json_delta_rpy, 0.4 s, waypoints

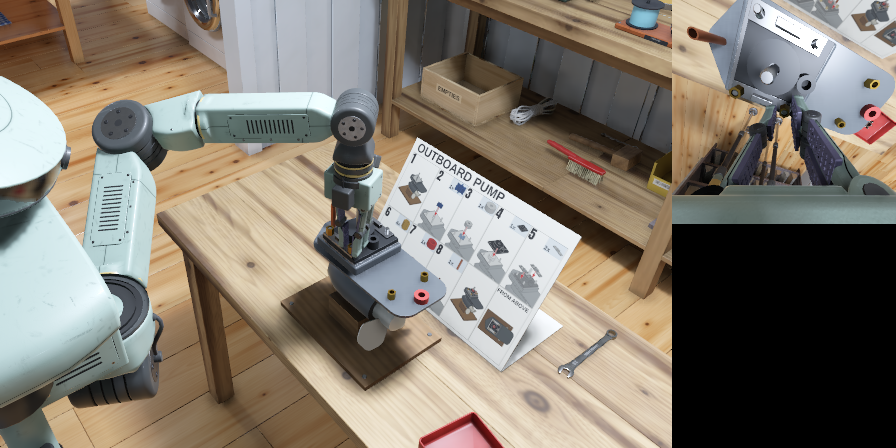R 674 32 262, 0 0 -100, 40 -92 0, 19. Base. Camera 112 -639 1008, 48 61 -63, 79 -61 0

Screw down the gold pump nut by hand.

{"arm": {"position": {"x": 0.2, "y": -0.1, "z": -0.3}, "rotation": {"roll": 0.0, "pitch": 0.0, "yaw": -27.8}, "grip": 0.00}, "base": {"forward": 0.0, "left": 0.2, "turn_left": 0.0}}
